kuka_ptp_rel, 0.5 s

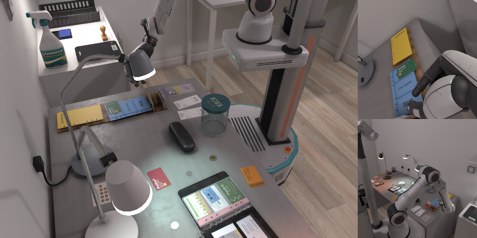R joints 9 41 115 82 53 -65, 623 155 82, -9 90 -42, 88 -12 -46, 2, tips 21 49 177, 23 83 178, 9 62 106, -14 57 93, -31 55 84. Torso joints 506. Base. Camera 618 1254 809, -11 -74 -66, -99 16 -1

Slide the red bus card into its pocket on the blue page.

PTP_REL {A1 4.08, A2 4.15, A3 11.52, A4 11.70, A5 22.93, A6 -51.42}
GRIP(1.7)
